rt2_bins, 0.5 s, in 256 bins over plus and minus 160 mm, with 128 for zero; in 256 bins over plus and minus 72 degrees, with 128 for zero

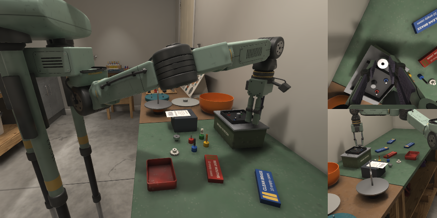R 830 -67 130, 0 0 -100, -84 -54 0, 33. Base. Camera 431 -610 382, 9 93 -35, 99 -10 -2

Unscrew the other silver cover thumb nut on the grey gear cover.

0 128 128 128 128 128 31 184 128 128 128
